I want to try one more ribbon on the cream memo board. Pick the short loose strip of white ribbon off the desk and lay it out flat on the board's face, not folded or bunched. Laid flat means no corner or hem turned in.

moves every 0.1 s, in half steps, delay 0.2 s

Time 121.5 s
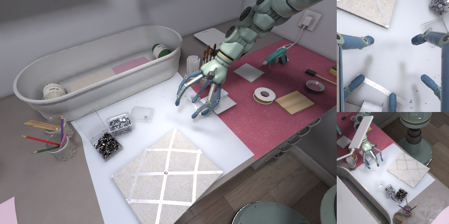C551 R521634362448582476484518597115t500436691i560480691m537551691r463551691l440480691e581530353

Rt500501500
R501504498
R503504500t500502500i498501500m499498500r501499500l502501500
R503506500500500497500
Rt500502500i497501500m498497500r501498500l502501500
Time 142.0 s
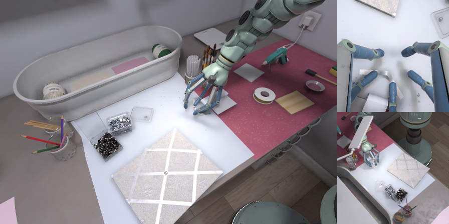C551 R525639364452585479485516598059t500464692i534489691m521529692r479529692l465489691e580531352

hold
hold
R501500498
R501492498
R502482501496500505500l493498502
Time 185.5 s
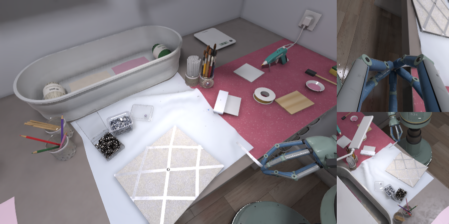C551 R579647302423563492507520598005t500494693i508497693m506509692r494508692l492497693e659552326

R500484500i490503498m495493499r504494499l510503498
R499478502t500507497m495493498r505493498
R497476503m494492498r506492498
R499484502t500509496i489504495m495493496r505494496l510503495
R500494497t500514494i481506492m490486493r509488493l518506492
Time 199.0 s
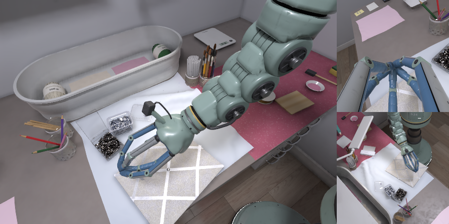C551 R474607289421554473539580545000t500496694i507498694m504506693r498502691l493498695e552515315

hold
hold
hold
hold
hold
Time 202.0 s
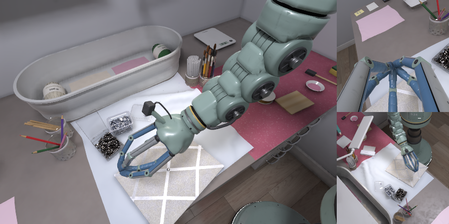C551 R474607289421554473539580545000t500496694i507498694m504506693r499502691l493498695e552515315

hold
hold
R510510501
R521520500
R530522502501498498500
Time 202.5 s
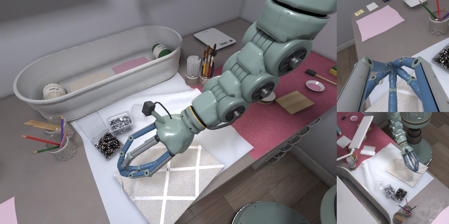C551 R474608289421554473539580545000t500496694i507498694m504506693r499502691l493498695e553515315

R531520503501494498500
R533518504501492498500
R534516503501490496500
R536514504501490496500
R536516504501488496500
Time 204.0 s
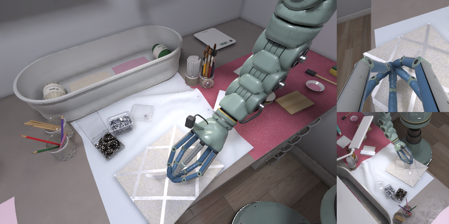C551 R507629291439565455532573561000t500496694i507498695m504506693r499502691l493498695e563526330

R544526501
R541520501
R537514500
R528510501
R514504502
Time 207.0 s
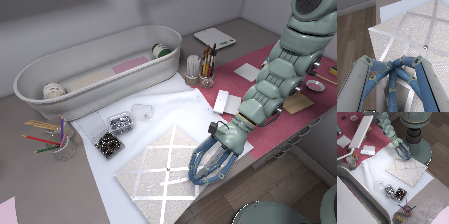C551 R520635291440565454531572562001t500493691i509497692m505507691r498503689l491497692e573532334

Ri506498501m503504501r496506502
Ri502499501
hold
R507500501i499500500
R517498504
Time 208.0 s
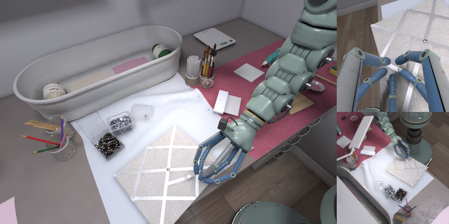C551 R527632294439565455531572562022t500483691i517495692m510514691r490514692l484495691e582529338

R546446526t500492500i507498500m504506500r496506499l493498500
R543448523r496505500l494498500
R537450521
R531458519
R524468518
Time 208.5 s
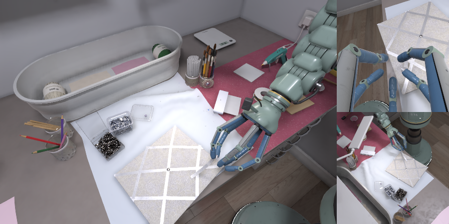C551 R540619299439566455531572562037t500475691i523492692m515520691r485520692l476492691e595516342

R515480513
hold
hold
hold
hold
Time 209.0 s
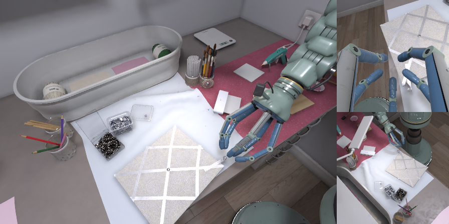C551 R543614302440565454531572562037t500475691i523492692m515520691r485520692l476492691e598511343

hold
hold
hold
hold
hold
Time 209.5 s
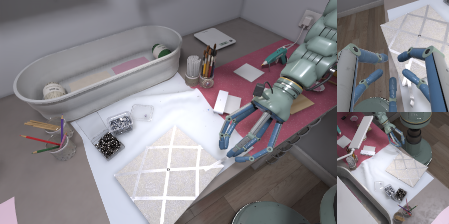C551 R543614302440565454531572562037t500475691i523492692m515520691r485520692l476492691e598511343

hold
hold
hold
hold
hold
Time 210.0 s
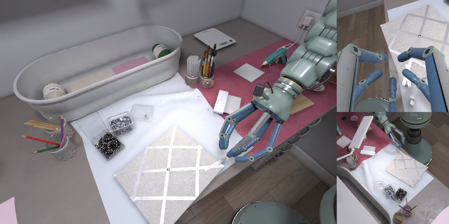C551 R543614302440565454531572562037t500475691i523492692m515520691r485520692l476492691e598511343

hold
hold
hold
hold
hold
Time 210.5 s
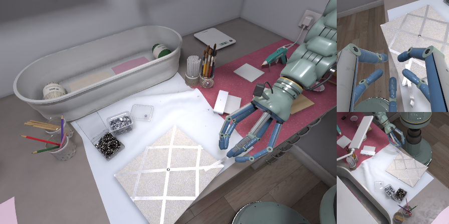C551 R543614302440565454531572562037t500475691i523492692m515520691r485520692l476492691e598511343

hold
hold
hold
hold
hold
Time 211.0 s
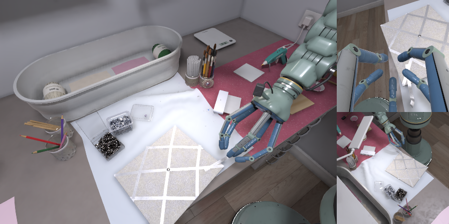C551 R543614302440565454531572562037t500475691i523492692m515520691r485520692l476492691e598511343

hold
hold
hold
hold
hold
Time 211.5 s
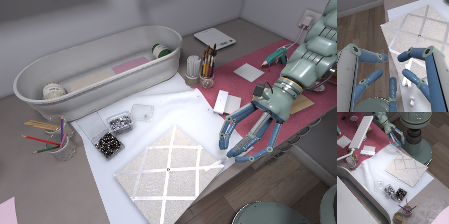C551 R543614302440565454531572562037t500475691i523492692m515520691r485520692l476492691e598511343

hold
hold
hold
hold
hold
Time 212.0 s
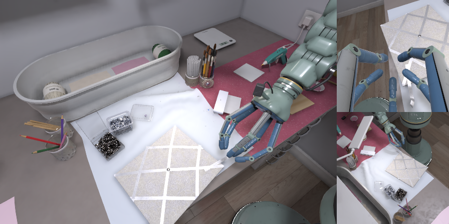C551 R543614302440565454531572562037t500475691i523492692m515520691r485520692l476492691e598511343

hold
hold
hold
hold
hold
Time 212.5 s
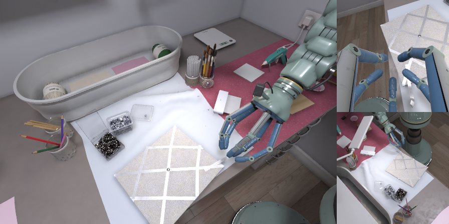C551 R543614302440565454531572562037t500475691i523492692m515520691r485520692l476492691e598511343

hold
hold
hold
hold
hold
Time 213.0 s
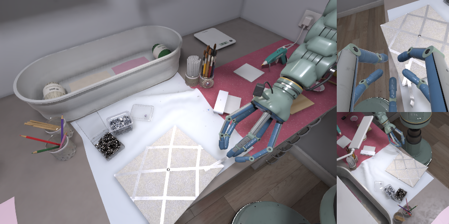C551 R543614302440565454531572562037t500475691i523492692m515520691r485520692l476492691e598511343

hold
hold
hold
hold
hold
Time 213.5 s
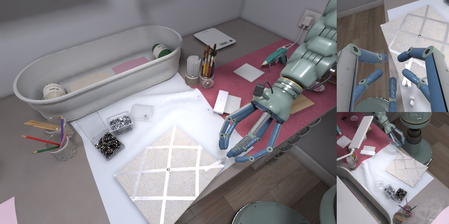C551 R543614302440565454531572562037t500475691i523492692m515520691r485520692l476492691e598511343

hold
hold
hold
hold
hold
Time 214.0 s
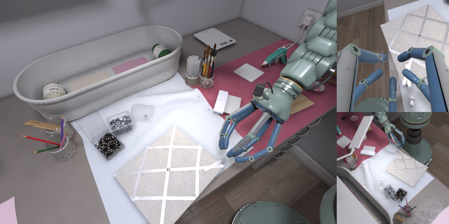C551 R543614302440565454531572562037t500475691i523492692m515520691r485520692l476492691e598511343

hold
hold
hold
hold
R486504498503500500500t500499500i501500500m501501500r499501500l499500500
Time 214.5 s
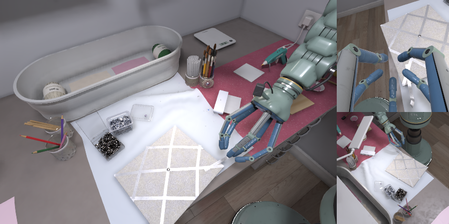C551 R543614302440565454531572562037t500475691i523492692m515520691r485520692l476492691e598511343

R473510498504500501500t500493500i507498500m504506500r496506500l494498500
R463518497510500503500t500488500i512496500m507510500r493510500l489496500
R460524498516502506500t500484500i516495500m510513500r491513500l485495500
R463530495520504507500t500483500i517495500m510514500r490514500l483495500
R468532494523504507500t500485500i515495500m509513500r491513500l485495500
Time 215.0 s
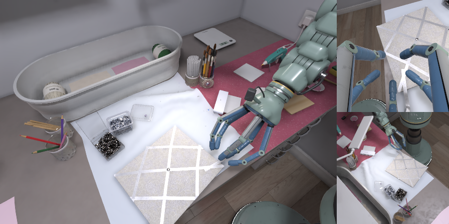C551 R536618302438567458530568567061t500463691i535489692m522530692r478530692l465489691e594514341

R478536495522504505500
R484538494515502504500
R491534495509502502500
R496526499
hold
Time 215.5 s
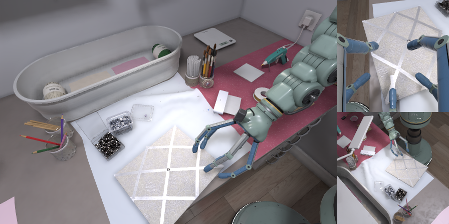C551 R530628301434569470528559576091t500448691i549484692m531542692r469542692l451484691e597524337

R499504502
hold
hold
hold
hold
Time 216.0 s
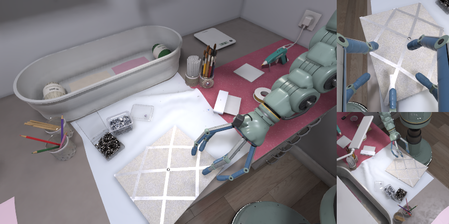C551 R530629301434570471529559576092t500448691i550484692m531542692r469542692l451484691e596526336

hold
hold
hold
hold
hold
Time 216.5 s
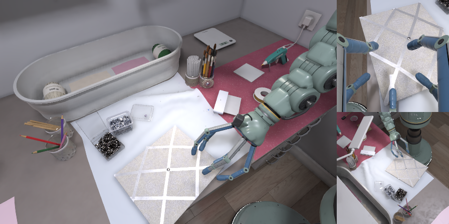C551 R530629301434570471529559576092t500448691i550484692m531542692r469542692l451484691e596526336

hold
hold
hold
hold
hold
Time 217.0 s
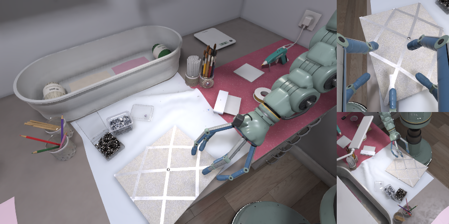C551 R530629301434570471529559576092t500448691i550484692m531542692r469542692l451484691e596526336

hold
hold
hold
hold
hold
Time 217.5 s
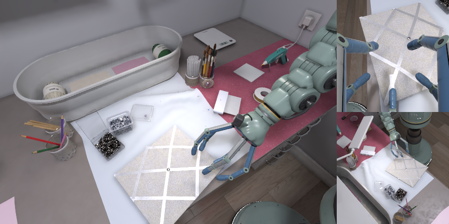C551 R530629301434570471529559576092t500448691i550484692m531542692r469542692l451484691e596526336

hold
hold
hold
hold
hold
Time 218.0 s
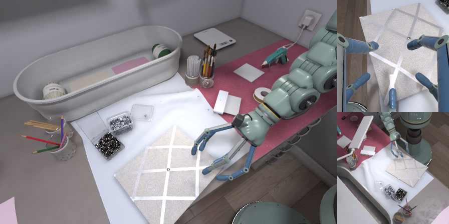C551 R530629301434570471529559576092t500448691i550484692m531542692r469542692l451484691e596526336

hold
hold
R500502500
R500506500
R496506499
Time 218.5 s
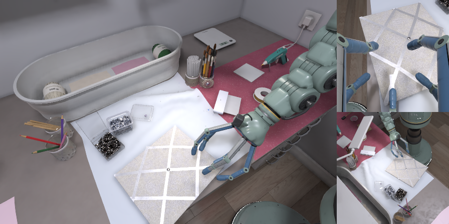C551 R530629301434570471529559576092t500448691i550484692m531542692r469542692l451484691e596526336

R493504496
R491502495
R490502494
R490502494e481500497
R490502494
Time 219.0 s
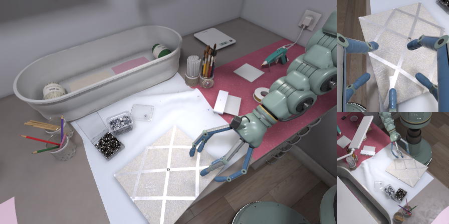C551 R528631300434570471529559576092t500448691i550484692m531542692r469542692l451484691e594527335

R491502495
R492502494
hold
R498500499
hold
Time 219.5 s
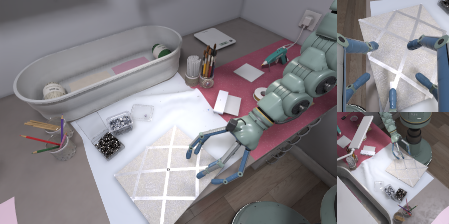C551 R525631299434570471529559576092t500448691i550484692m531542692r469542692l451484691e591527334

hold
hold
hold
hold
hold
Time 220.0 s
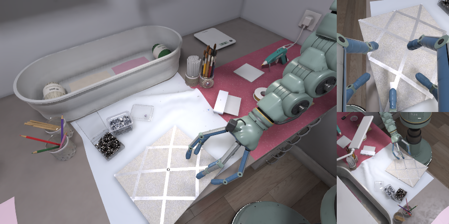C551 R525631299434570471529559576092t500448691i550484692m531542692r469542692l451484691e591527334

hold
hold
hold
hold
hold
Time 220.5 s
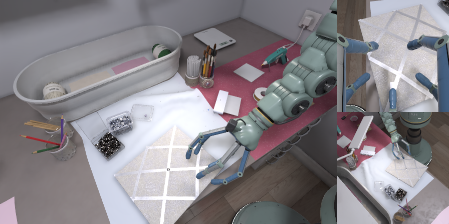C551 R525631299434570471529559576092t500448691i550484692m531542692r469542692l451484691e591527334

hold
hold
hold
hold
hold
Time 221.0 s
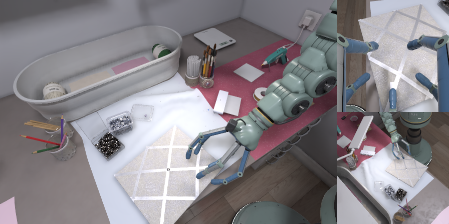C551 R525631299434570471529559576092t500448691i550484692m531542692r469542692l451484691e591527334

hold
hold
hold
hold
hold
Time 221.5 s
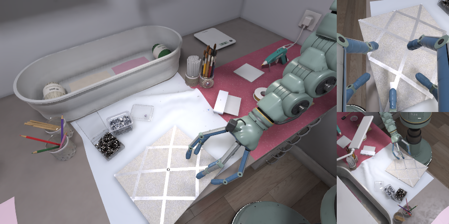C551 R525631299434570471529559576092t500448691i550484692m531542692r469542692l451484691e591527334

hold
hold
hold
hold
hold
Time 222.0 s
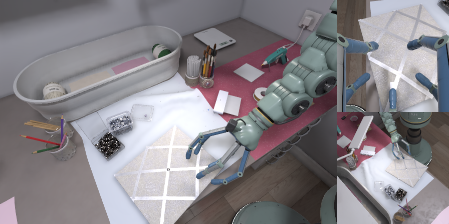C551 R525631299434570471529559576092t500448691i550484692m531542692r469542692l451484691e591527334

hold
hold
hold
hold
hold
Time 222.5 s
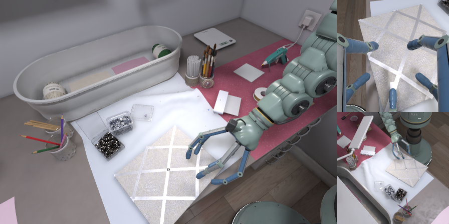C551 R525631299434570471529559576092t500448691i550484692m531542692r469542692l451484691e591527334

hold
hold
hold
hold
hold
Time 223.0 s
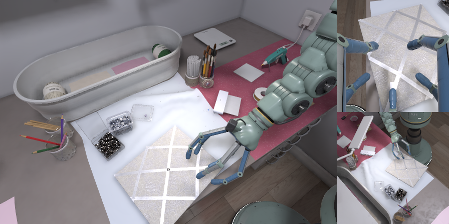C551 R525631299434570471529559576092t500448691i550484692m531542692r469542692l451484691e591527334

hold
hold
hold
hold
R496502499
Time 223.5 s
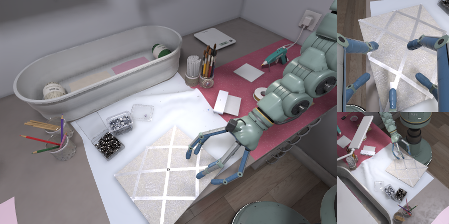C551 R525631299434570471529559576092t500448691i550484692m531542692r469542692l451484691e591527334

R494502498
R493502496
R494500495
R491502495
R491502495
